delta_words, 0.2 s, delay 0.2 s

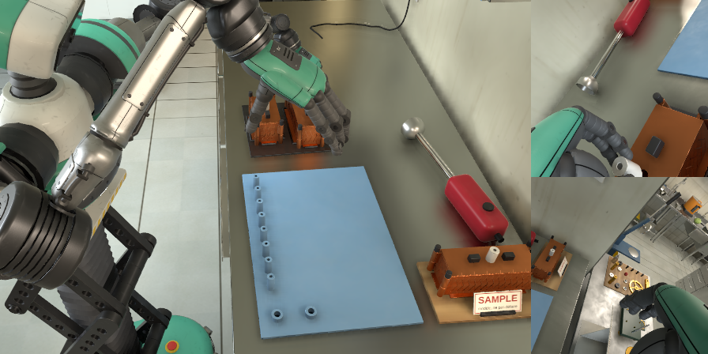R 43 413 537, 0 100 0, 98 0 -18, 96, tips 15 -12 123, 21 106 124, 4 106 125, -13 107 122, -28 104 102. L 134 858 1311, 0 100 -2, -93 0 37, 12, tips 15 -33 125, 24 -60 125, 6 -60 125, -10 -43 56, -22 -42 51. Base. Camera 990, 1 68 73, 100 -1 0

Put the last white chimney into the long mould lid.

R right 0 L left 1 down 9 near 1 tipnear 1 close 12t501488497i499506498m500506497r500500500l500500500 B500500500
